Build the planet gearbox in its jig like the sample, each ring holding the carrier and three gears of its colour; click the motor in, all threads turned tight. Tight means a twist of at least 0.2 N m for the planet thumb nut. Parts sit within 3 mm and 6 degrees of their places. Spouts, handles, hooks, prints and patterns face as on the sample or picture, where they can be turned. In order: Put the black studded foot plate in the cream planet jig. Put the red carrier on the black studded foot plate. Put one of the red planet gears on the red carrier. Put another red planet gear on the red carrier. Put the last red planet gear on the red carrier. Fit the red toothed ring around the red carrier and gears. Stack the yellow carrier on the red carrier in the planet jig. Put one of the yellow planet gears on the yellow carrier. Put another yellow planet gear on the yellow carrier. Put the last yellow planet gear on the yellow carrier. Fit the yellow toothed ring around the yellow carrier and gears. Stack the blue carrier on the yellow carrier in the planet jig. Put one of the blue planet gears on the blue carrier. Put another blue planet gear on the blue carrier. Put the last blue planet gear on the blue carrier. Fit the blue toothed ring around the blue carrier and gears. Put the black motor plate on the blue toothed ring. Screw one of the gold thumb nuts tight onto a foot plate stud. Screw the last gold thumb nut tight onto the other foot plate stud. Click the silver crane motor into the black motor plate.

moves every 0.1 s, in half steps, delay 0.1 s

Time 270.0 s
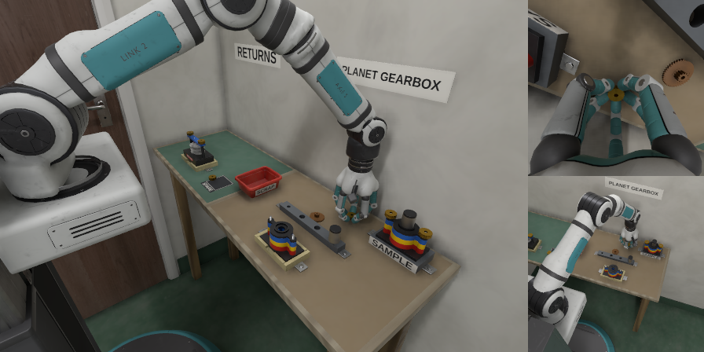C530 R558619409500600500478500598021t500482645i517494646m511515645r489515646l482494645e486489383

R498490499i490504495m494492495
R499478497
R494454494500498500500
R485434487500496500500
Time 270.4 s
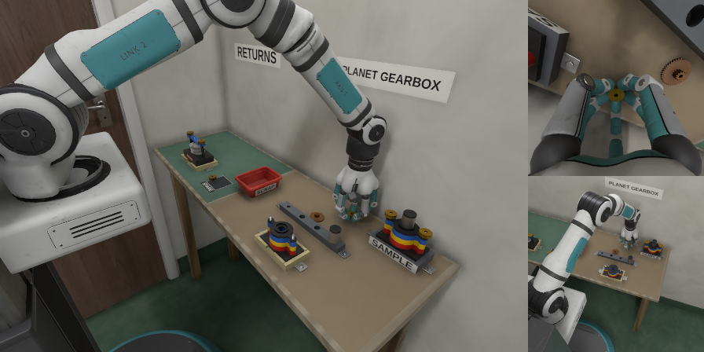C530 R558618409500600500478500598021t500482646i517494646m511515646r489515646l482494646e485488383

R469422473500490500500
R450422459500484500500
R430438444500480500500
R417460431500476500500
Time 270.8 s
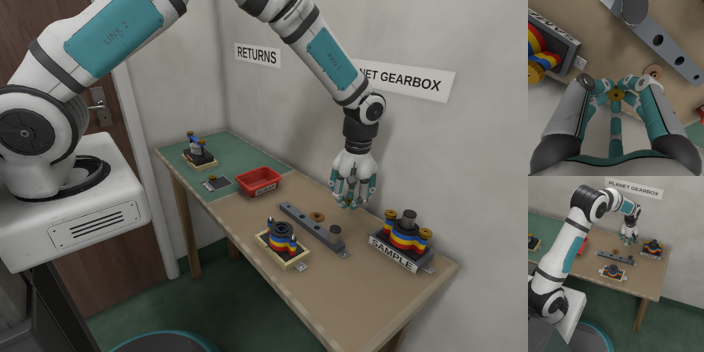C530 R551603403500600500471500596021t500482646i517494646m511515646r489515646l482494646e477474378

R409480424499476502500
R407492424499476502500
R407498424499476502500
R410498427499476502500
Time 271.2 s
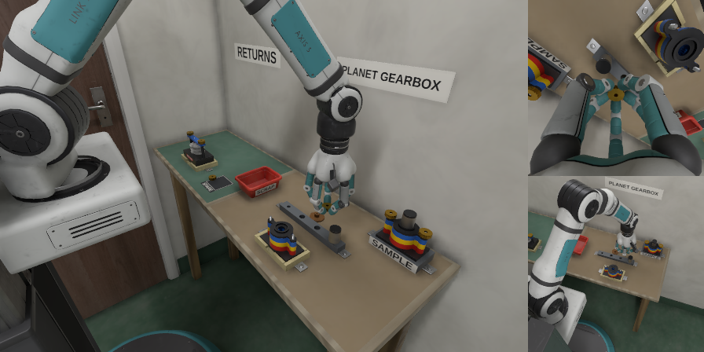C530 R533597388500600501455500589021t500482646i517494646m511515646r489515646l482494646e465460370

R422498437500478500500
R437498448500482500500
R457500465497488501500
R477500480497492501500
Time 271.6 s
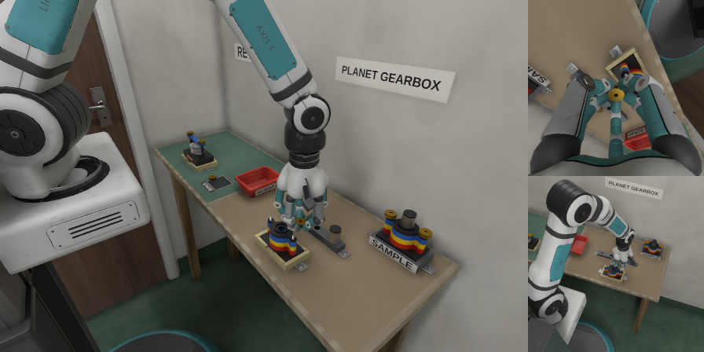C530 R516597375500600501441500581021t500482646i517494646m511515646r489515646l482494646e456453364

R490498491
hold
hold
hold
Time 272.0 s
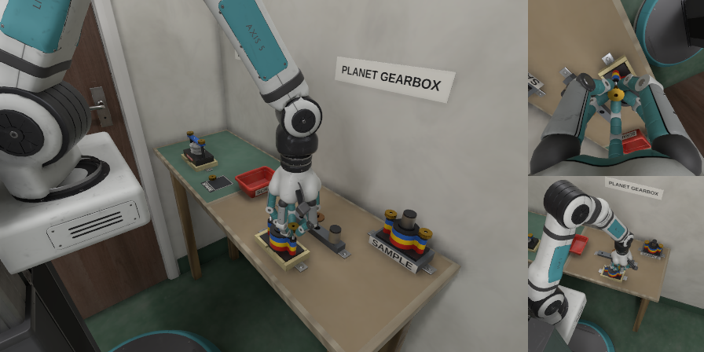C530 R513597372500600500438500579021t500482646i517494646m511515646r489515646l482494646e454452363

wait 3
R498502499
R501506498
R501508498
R501508498
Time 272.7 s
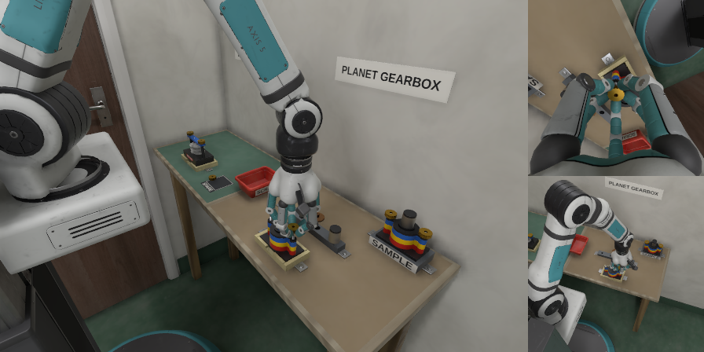C530 R513598372500600500438500579021t500482646i517494646m511515646r489515646l482494646e455453363

R498508499
R498506499
R498506499
R499508497
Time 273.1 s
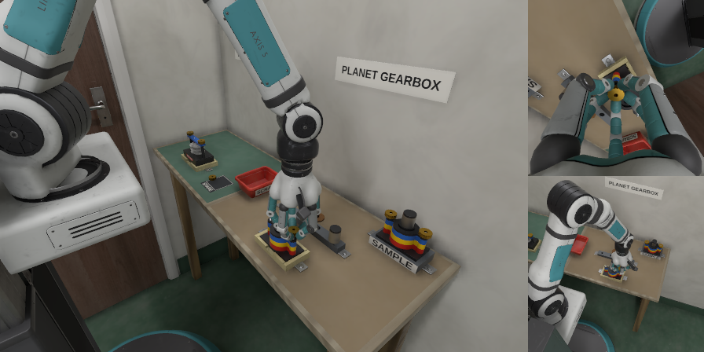C530 R513600372500600500438500579021t500482646i517494646m511515646r489515646l482494646e456454364

R499508497
R498508499
R498506499
hold
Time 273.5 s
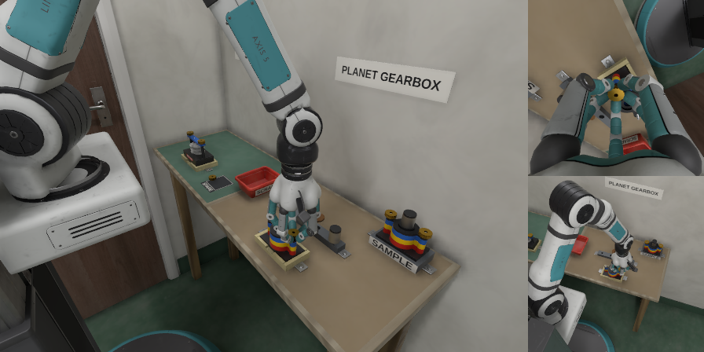C530 R513602372500600500438500579021t500482646i517494646m511515646r489515646l482494646e458455364

hold
Rt500508497i487506493m493490494r508489493l512504494
R499500497500508500500t500508496i487506492r508489492l513504493
R499500497500544500500
R498500499500582500500m493490493
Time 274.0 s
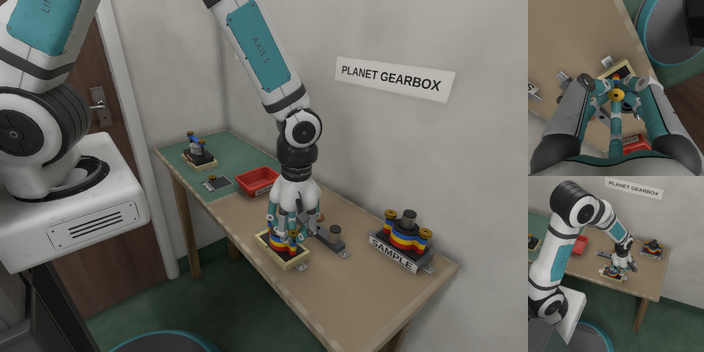C530 R513602372500600500440500580021t500482646i517494646m511515646r489515646l483494646e458455364

R498500499501600498500
R498500499501604498500
R500498500500606500500
R500498500500608500500
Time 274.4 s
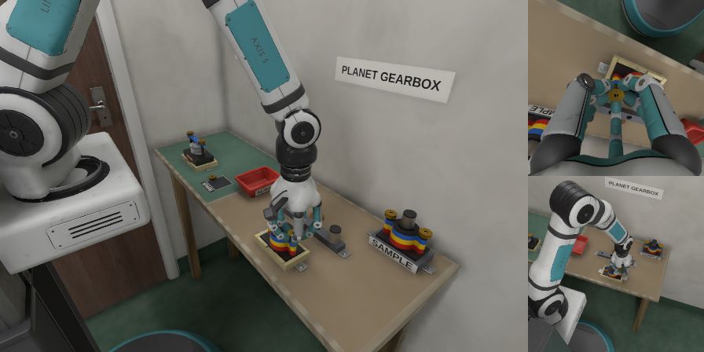C530 R513602372501600500503500600021t500482646i517494646m511515645r489515645l483494646e458455364

R501500498500606500500
R499498497500606500500
R501498498500606500500
R500500500500606500500
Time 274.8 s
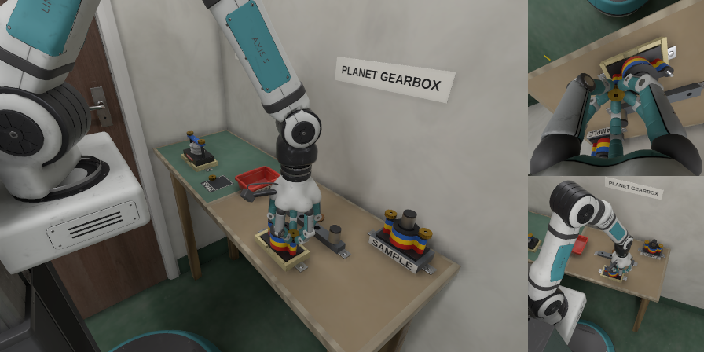C530 R513602372500600500573500569021t500482646i517494646m511515645r489515645l483494646e458455364

R498498499500606500500
R499498497501606498500
R501498498501606498500
R501498498500606500500
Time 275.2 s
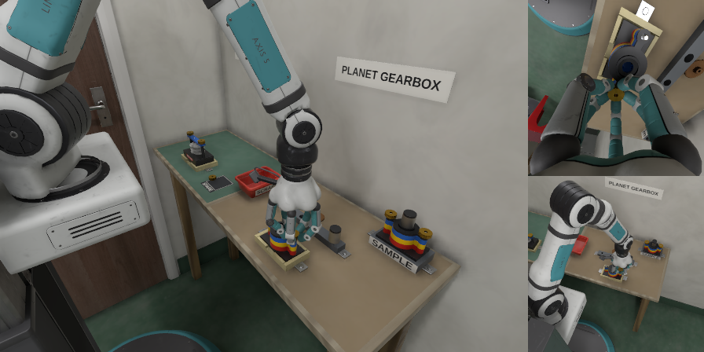C530 R513603372500600500600500498021t500482646i517494646m511515645r489515645l483494646e458455364

R499498497500606500500
R499498497500606500500
R499498497500606500500
R499498497500606500500m492491495
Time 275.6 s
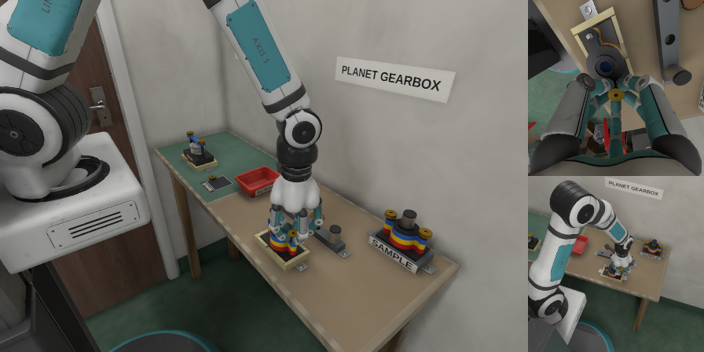C530 R513603372500600500569500428021t500482646i517494646m511515645r489515645l483494646e458455364

R499498497498606499500
R499498497498606499500
R498498499500606500500
R499498497500606500500
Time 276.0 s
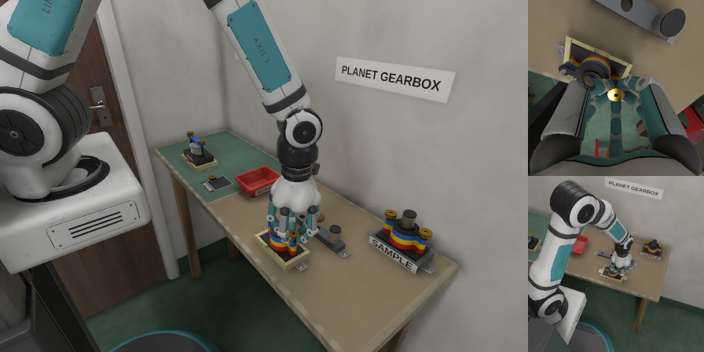C530 R513603372500600500498500400021t500482646i517494646m511515646r489515645l483494646e458455364

R499498497500606500500
R498498499500606500500
R498498499498606499500
R499498497498598499500t500506497i490505495m494493495r506491495l510503495
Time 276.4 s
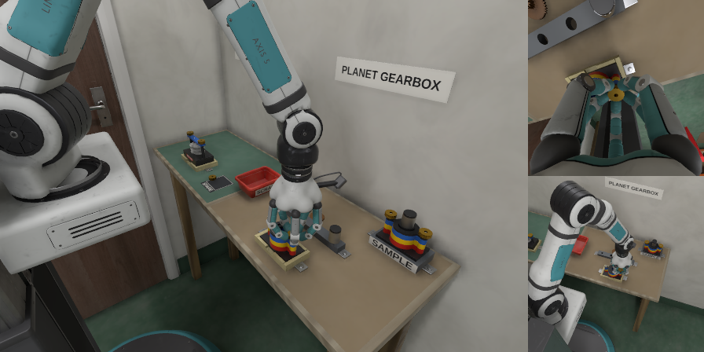C530 R513603372499600500428500430021t500482646i517494646m511515646r489515645l483494646e458455364

R501494498500562500500t500502499i497502498m498497498r502497498l503501498
R498492499500516500500t500499500i501500500m501500500r500501500l499500500
R498492499500460500500
R498494499500416500500t500499500i501500500m501500500r500500499
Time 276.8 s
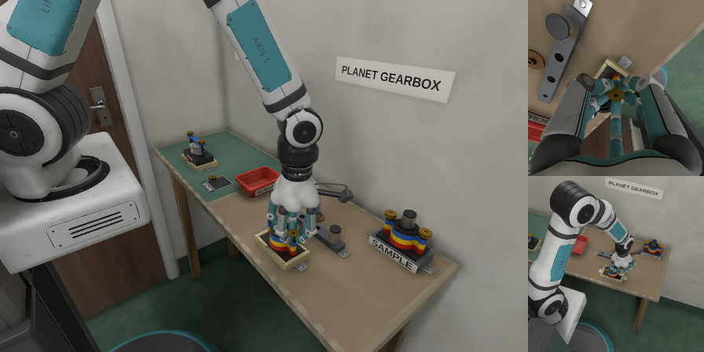C530 R513602372499600500405499469023t500481646i518494646m512516646r488516646l481494646e458455364

R499496497500396500500t500499500i501499500m500501500r500500499l500500499
R499498497502392501500t500498500i502499500m501502500r499502500l498499500
R499498497502392501500r499502500
R498500499500392500500r499501500l499500500
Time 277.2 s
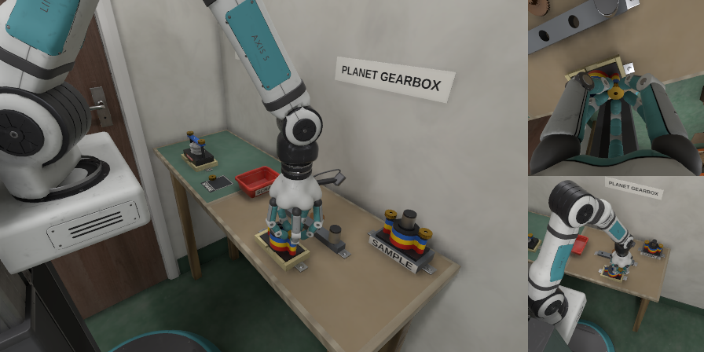C530 R513601372499600500447499415026t500479646i520493646m512517646r487517645l480493646e458454364

R498500499501392498500t500499500l499500500
R498498499502392501500t500499500i501500500m501501500r500500501l499500500
R499498497502392501500t500498500r499501501l498500500
R499498497500392500500i502500500
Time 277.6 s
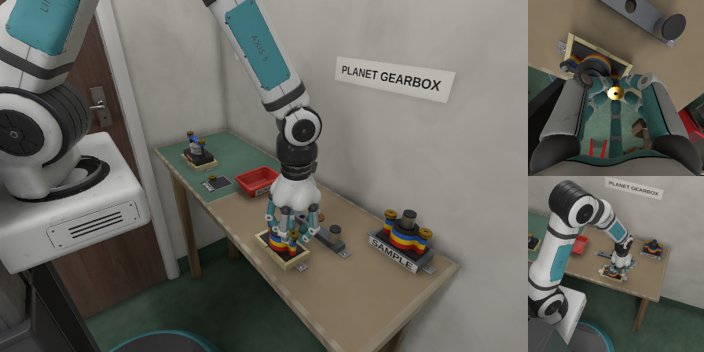C530 R513602372500600500523500403029t500478646i521493646m513518646r487518646l479493646e458454364

R498498499500392500500
R498498499500392500500
R498498499500392500500
R499498497500392500500
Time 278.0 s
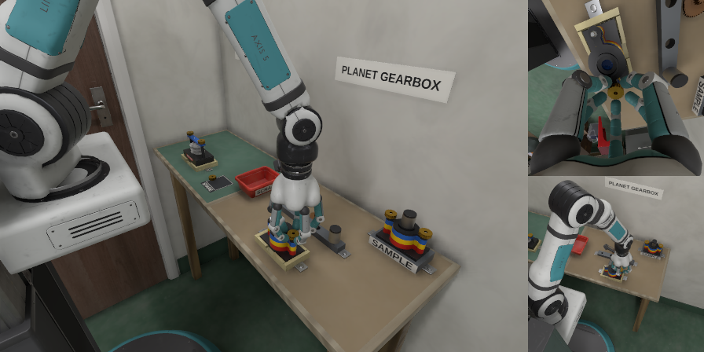C530 R513601372500600500580500441031t500476646i523493646m514519646r486519646l477493646e457454364

R499498497500392500500
R499500497502392501500
R500500500502392501500
R500498500500392500500
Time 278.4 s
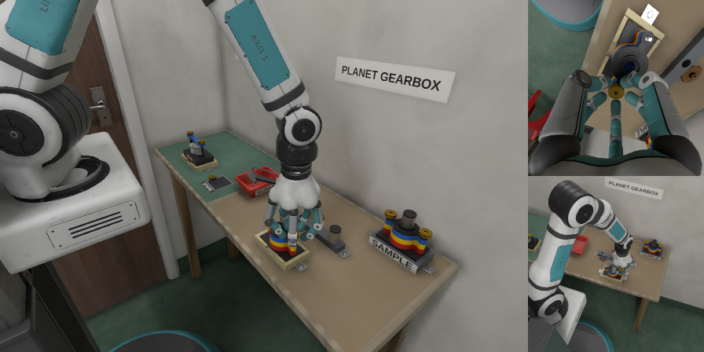C530 R513602372500600500597500526031t500476646i523493646m514519646r486519646l477493646e457454364

R498498499500392500500
R496498499500392500500
R499498497500392500500
R498498499500392500500
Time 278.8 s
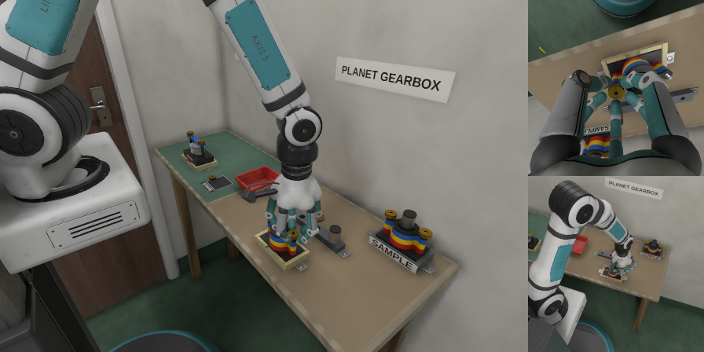C530 R513602372500600500549500587031t500476646i523493646m514519646r486519646l477493646e457454364

R498498499500392500500
R498500499500392500500
R499498497502392501500
R499498497502392501500
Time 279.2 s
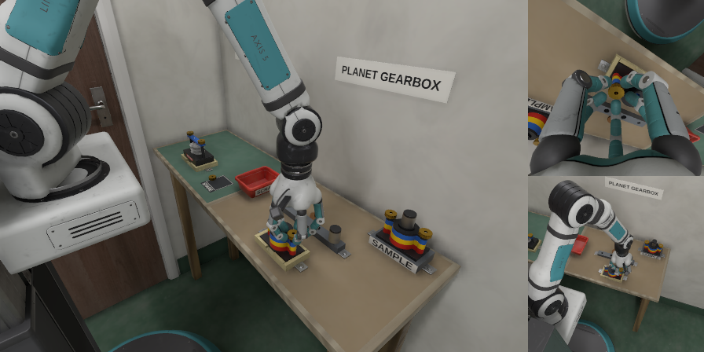C530 R513602372500600500472500596031t500476646i523493646m514519646r486519646l477493646e457454364

R499498497501392498500
R498500499501392498500
R498498499500392500500
R500498500500400500500t500501500i499500500m499499500r501499500
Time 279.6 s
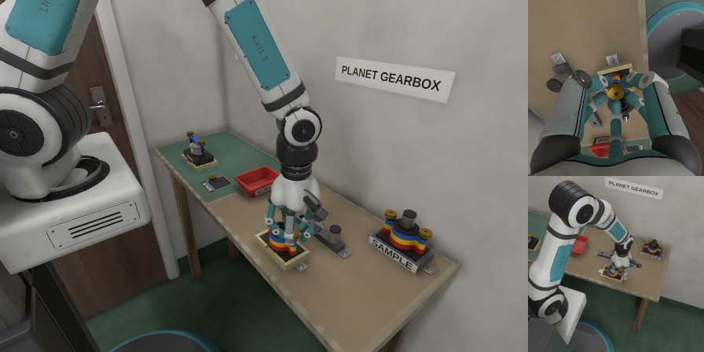C530 R513602372500600500417500555031t500476646i523493646m514519646r486519646l477493646e457454364

R498500499500436500500t500504500i496501500m497497500r503497500l504501500
R498504499
Rt500504500i496501500m498497500r502497500
R499500497t500500499i498500499m499498499r501498499l501500499
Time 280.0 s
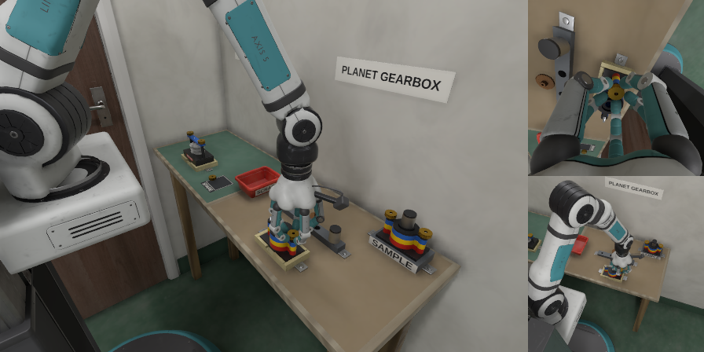C530 R513602372500600500400500500026t500479646i520494646m512517646r488517647l480493646e458454364

Rt500503498i494502497m496495497r504495497l505502497
Rt500506496i490503494m494491494r507491494l509503495
Rt500506497i492503495r506492495
Rt500505498m495493496
R500496500500506500500
R500496500500544500500
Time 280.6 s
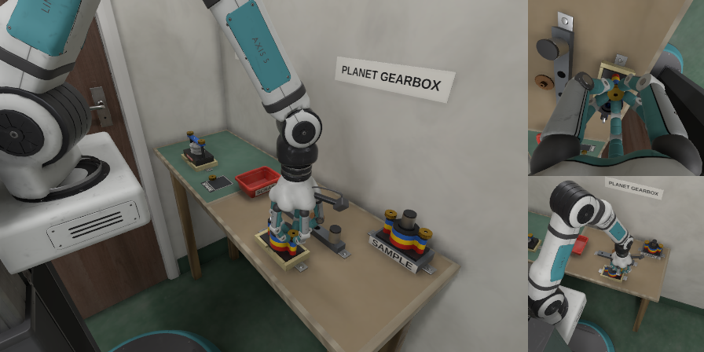C530 R513602372500600500400500501022t500481645i518494645m511515645r489515646l482494645e458455364

R499498497500584500500i493502497
R499498497500604500500i492503496r505492495
R499498497500608500500t500506497i491504495m494491494r506491494l510503495
R499496497500608500500t500507496i489504494m492490493r507489493l511503494
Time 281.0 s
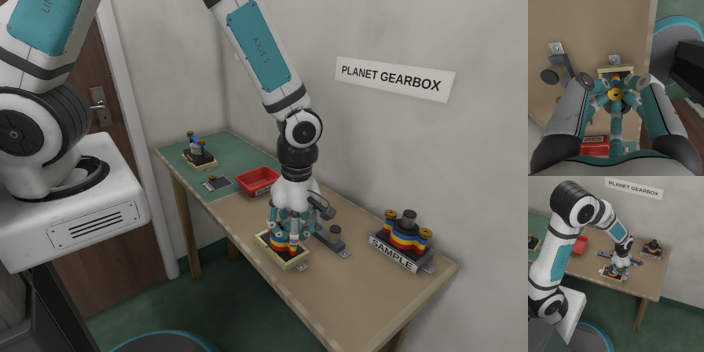C530 R513602372500600500409500541022t500481645i518494645m511515645r489515646l482494645e458455364

R499496497500608500500t500508496
R498498499498608499500l511503494
R498498499498608499500i489505494
R498498499500608500500
